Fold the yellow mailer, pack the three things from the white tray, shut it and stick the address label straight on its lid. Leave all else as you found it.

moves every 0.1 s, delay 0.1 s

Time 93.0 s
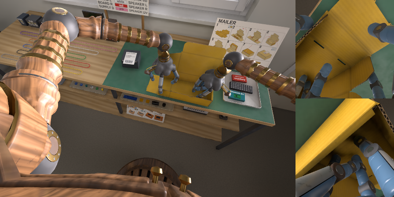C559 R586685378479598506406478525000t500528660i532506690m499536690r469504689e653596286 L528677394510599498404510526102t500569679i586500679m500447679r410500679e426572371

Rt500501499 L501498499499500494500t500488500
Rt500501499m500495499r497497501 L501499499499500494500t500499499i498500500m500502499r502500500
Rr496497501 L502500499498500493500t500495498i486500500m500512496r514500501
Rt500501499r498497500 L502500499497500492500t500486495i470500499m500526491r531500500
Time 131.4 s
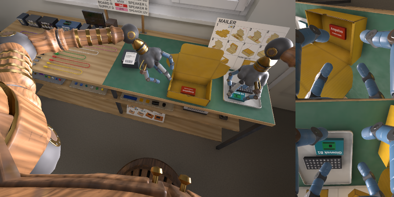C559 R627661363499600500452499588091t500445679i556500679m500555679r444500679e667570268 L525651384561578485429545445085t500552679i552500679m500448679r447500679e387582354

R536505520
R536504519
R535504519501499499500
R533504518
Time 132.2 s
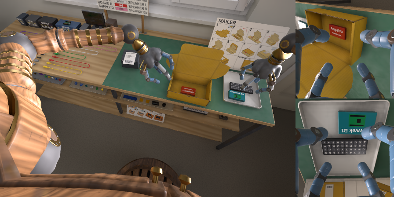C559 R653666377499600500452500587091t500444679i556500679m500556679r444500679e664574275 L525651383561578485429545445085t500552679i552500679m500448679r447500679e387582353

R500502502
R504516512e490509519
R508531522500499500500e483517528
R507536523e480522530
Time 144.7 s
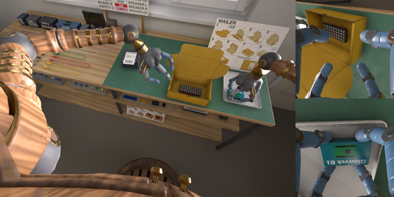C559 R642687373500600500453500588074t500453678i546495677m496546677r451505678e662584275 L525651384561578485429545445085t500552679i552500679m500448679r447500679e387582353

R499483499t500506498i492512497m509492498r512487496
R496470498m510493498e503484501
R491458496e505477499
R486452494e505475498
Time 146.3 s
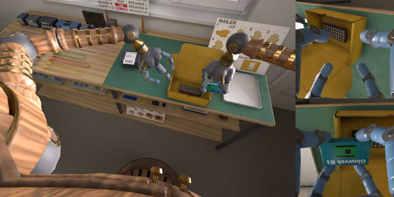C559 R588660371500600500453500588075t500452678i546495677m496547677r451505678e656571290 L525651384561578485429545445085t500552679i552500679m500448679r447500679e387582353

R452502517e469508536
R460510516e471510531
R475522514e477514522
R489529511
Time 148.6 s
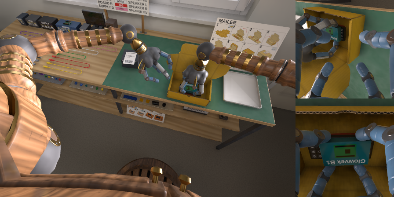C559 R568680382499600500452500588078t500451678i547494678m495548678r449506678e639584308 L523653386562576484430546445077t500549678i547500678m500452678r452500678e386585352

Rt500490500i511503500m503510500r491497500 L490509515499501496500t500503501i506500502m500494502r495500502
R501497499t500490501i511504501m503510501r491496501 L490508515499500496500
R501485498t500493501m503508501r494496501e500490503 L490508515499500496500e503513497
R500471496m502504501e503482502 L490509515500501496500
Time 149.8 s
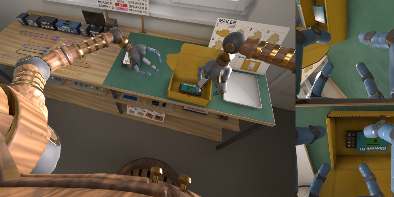C559 R590660370499600501452499588101t500440679i560500679m500560679r440500679e656571290 L512664409574563478437555445079t500549679i549500679m500450679r450500679e390604347

R522496493503500512500t500508500i492500500m500492500r509500500 L514500509500500500500
R496494505506500522500t500503499i496500499m501496499r504500499 L515499504
R485492511508500527500t500512497i483500496m501483496r518500496 L514499499
R483493512508500529500t500503500i498500500m500497500r503500500 L512499496
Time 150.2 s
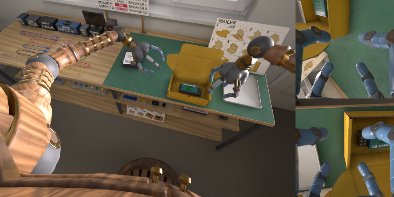C559 R599659367482598505453487587090t500445679i556500678m500555679r445500679e664577273 L517665414574563477437555445079t500549679i549500679m500450679r450500679e397604351

R484498511508500528500t500503501i497500501m500497501r503500501e495550476 L512499494
R486505510508500525500t500501501i497500501m500497501r503500500e491548481 L512499494
R491514506505500515500t500513496i481500495m500481494r520500494 L512499494
R496521502502500506500t500502500i498500500m500497500r503500500 L510499494e506499504
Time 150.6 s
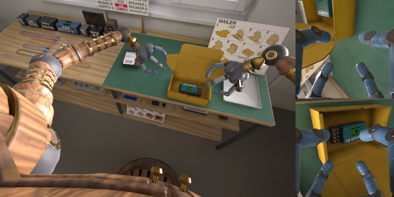C559 R592657372448584515462462585081t500449679i551500678m500550678r451500679e663598262 L522665413574563478437555445079t500549679i549500679m500450679r450500679e400605352

R498519500t500497501i505500502m500506502r494500502 L505499490e500498501
R498514499 L500499484
R499506498 L496499480
Rr495499501 L495500478
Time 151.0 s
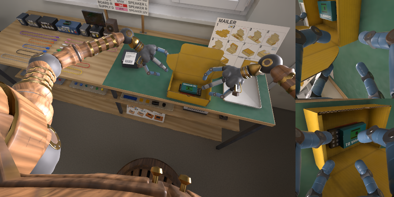C559 R590665373440578517466456583073t500455677i548500679m500547679r455501678e661605260 L526665408574563478437555445079t500549679i549500679m500450679r450500679e398604352

Rt500493503r494498501 L499502477
Rt500492503 L504502476e493502494
Rt500491503r493497501 L508502477m504502500e497500498
Rt500490503 L513500479500500500500
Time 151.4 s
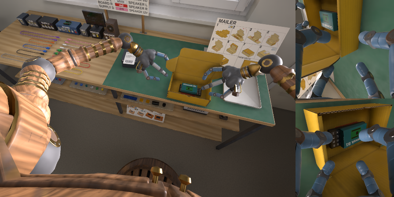C559 R590665373440579517466456583075t500455677i550500679m500550679r454502678e661604261 L525665400575563479438555445081t500549679i549500679m497449679r450500679e393606348

Rt500489503r492497502 L516497481500496500500m506502500
Rt500488503m500500499r492497502 L519494483500492500500m507502500
Rt500488503r491497502 L521493485500488501500m507501500e497488504
Rt500487503 L523492488500486500500m506500500e500482509
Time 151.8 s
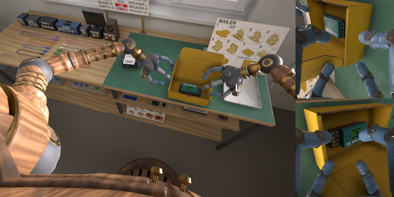C559 R590665373441579517466456583076t500454678i550500679m500550679r453500678e661604261 L532665391576563484442555440078t500549679i549500679m498451679r450500679e391605347

Rr490498502 L522491492500486500500e503480511
Rt500487503 L520492495500487500500m504498500e506483511
Rt500488503m500500501 L514494497500492499500m502497501e506491507
Rt500499500i499500499r498500500 Lm501496501
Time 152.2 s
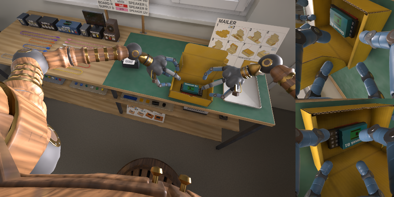C559 R591665373441579517466457583084t500445680i550500679m500550678r448499679e661604261 L541661389577564500455554429077t500550679i549500679m503453678r450500679e391597352

Rt500506498i494500498m500495499r505500499 Lm500496501
Rt500511497i489500497m500490497r511500497
Rt500511497i489500497m500489496r512500497 L499499500501501500500m499496501
Rt500500501i505500501m500504501r498499501 L493501501501505500500
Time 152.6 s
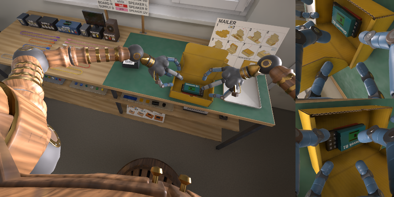C559 R590666373441579517466456583076t500450678i545500677m500546678r452500678e661605261 L542661388578563502457554428078t500549679i549500679m502452679r450500679e391596352

Rt500496501 L487503501500508500500m499496501
L488502501500508500500
Ri504500501 L494501500m499498500
Rr496500501
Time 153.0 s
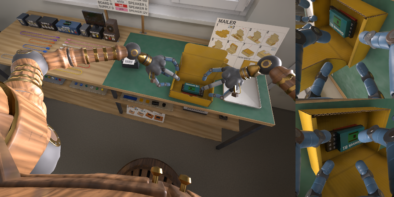C559 R590666373440579517466456583078t500451679i549500678m500548679r453500678e661605260 L538662389577563495451555433081t500549679i549500679m500449679r450500679e390599350

Rr496500501
L500499499
Rr495500501 L496500500500502501500m500500501
R500500500500501500500 L492502501500505501500
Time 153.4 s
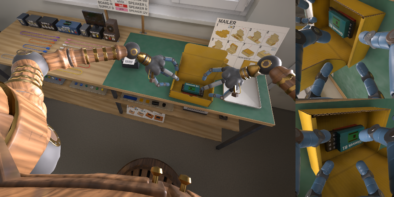C559 R590666373441579517466456583079t500451678i550500679m500549679r452500678e661605260 L537662389577563495450555433081t500549679i549500679m500449679r450500679e390599350

R500491500 L484504507500510501500m500501500
R500477499r495499501 L476505513500514501500
R514480499500500502500r499499500 L466499511500512500500e497505496
R534494499501500505500r502500499e501503491 L458489505500508500500m500501500e484496491
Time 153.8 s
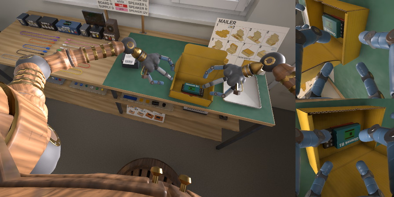C559 R591660373441578518467456584079t500451678i550500679m500549679r448500679e662603260 L529664392575564482439554442080t500549679i549500679m500449679r450500679e390602348

R546504499502500507500e499510489 L473484489501504503500e484486495
R549507499503500507500r502500500e497511492 L500486470502502507500e493476506
R549508499502500507500e496510497 L525489467502501509500e511469521
R548508500502500507500e496508502 L541490475502500510500e530466532
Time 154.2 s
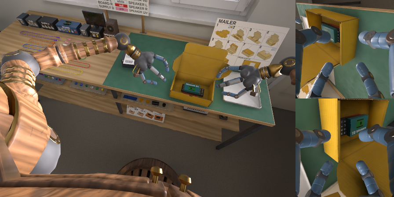C559 R611662373433572520472450582079t500451678i550500679m500549679r450500679e662606255 L522659386569569480433552446080t500549679i549500679m500450679r450500679e384597346

R544508507502500506500e495504512 L545495482502500509500e540470534
R537507514501500505500e493500523 L541500484502500508500
R515503520501500503500m499501500e492498528 L525510489502500505500
R490499522 L509518495
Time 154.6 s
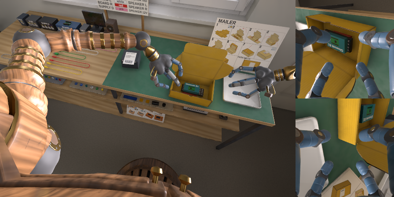C559 R628665377426564521476446581079t500451678i550500679m500549679r450500679e659608258 L540658378559578482427544448080t500549679i549500679m500450679r450500679e397583360

R474498517 L499519499
R470498510 L497515499500500500500
R476499500 L498508499
R485499490e501503492 L500503499
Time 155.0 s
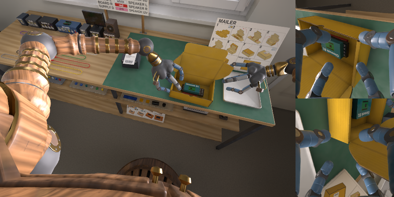C559 R619665383426564521476446581080t500451678i550500679m500550679r450500679e657609265 L541666377559579482426543448080t500549679i549500679m500450679r450500679e402586360

R491499483e504502486
R492500479
R489501479m501499500
R485502480m502498500
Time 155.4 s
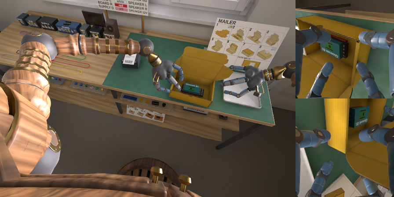C559 R615665378427565522476446581081t500451678i550500679m498551679r450500679e658611258 L541667377559579483426543448080t500549679i549500679m500450679r450500679e402586360

R481501483
R480500488m503498500e500503493
R478498493500503500500
R476495496500508500500
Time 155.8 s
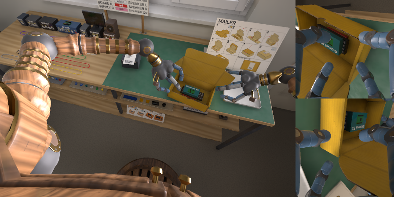C559 R607666371427564523477446581080t500451678i550500679m499550679r450500679e659614251 L541667377559579482426543448080t500549679i549500679m500450679r450500679e402587361

R474493498500512500500m503499500
R475492501500514500500
R477491504500514500500m503499500e500502490
R478492506500514501500e501500495
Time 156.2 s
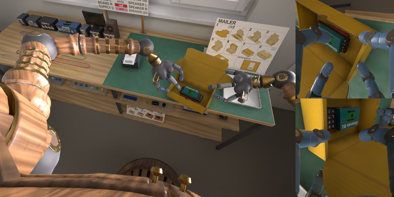C559 R597663371433565536493446584080t500450678i550500679m501549679r450500679e659617243 L540666378559579483426543448080t500550679i549500679m500450679r448501679e402587361

R485495506500510501500
R491498502m499500500r503499499 Lr504498500
Rm498501500r505498499 Lr505497500
Lr506497499
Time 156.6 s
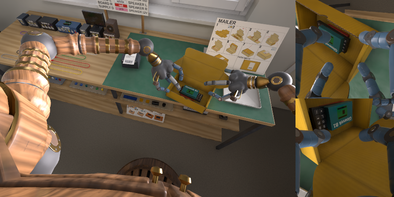C559 R593661373437564544503446584079t500451678i550500679m502549679r446501680e659616240 L540666378558579483426543448080t500550679i549500679m500450679r447502679e402586361

Rr507498498
R500501499500496500500 Lr506496499
R506503496500492499500r508498498 Lt500500501r507496499
R511504495499490499500r508498498
